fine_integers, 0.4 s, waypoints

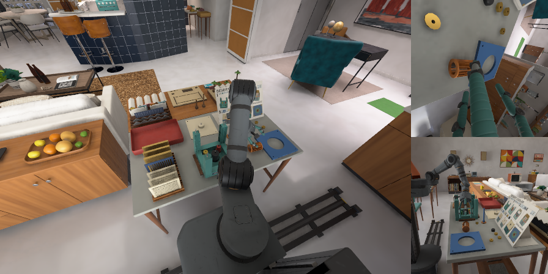R 491 -415 121, -7 -65 -76, 83 -46 32, 87. Base. Camera 14 139 853, 62 -25 -74, -37 -93 0
49077,-41485,12078,22238,11432,-5068,8750,0,0,0

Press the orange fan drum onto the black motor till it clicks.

48970,-42619,9573,22020,11313,-5125,8751,1,2,0
